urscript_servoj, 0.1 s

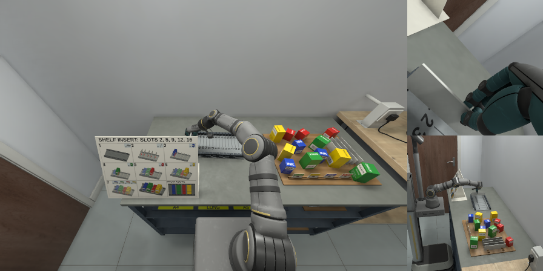R joints 10 64 40 59 16 51 -89, 590 239 72, 7 21 -98, 8 97 22, 0, tips 11 33 104, 19 43 105, 4 44 105. Torso joints 558. Base. Head 0 46. Camera 21 159 682, 70 0 -72, 0 -100 0
servoj([0.1752, 1.1166, 0.7056, 1.0345, 0.2747, 0.8827, -1.5498])
rq_move(255)
set_thumb([0.011, 0.033, 0.104])
set_index([0.019, 0.043, 0.105])
set_middle([0.004, 0.044, 0.105])
set_torso([0.558])
set_base([0.000, 0.000, 0.0000])
set_head([-0.0002, 0.8008])

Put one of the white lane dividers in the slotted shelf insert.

servoj([0.1796, 1.1173, 0.7034, 1.0372, 0.2725, 0.8835, -1.5529])
set_thumb([0.013, 0.049, 0.097])
set_index([0.017, 0.034, 0.101])
set_middle([0.004, 0.036, 0.101])
